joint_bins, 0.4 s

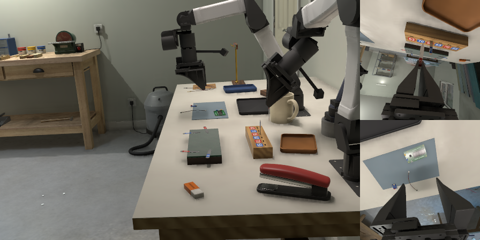R joints 0 28 72 83 89 3, 398 -296 916, -5 3 -100, 6 100 2, 75. L joints 78 -4 115 56 136 73, 209 35 915, 73 0 -68, 0 100 -1, 8. Camera 392 1105 1184, 7 -96 -27, -100 -6 -7

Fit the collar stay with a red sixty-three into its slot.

128 128 128 128 128 128 255 120 157 111 113 126 117 0
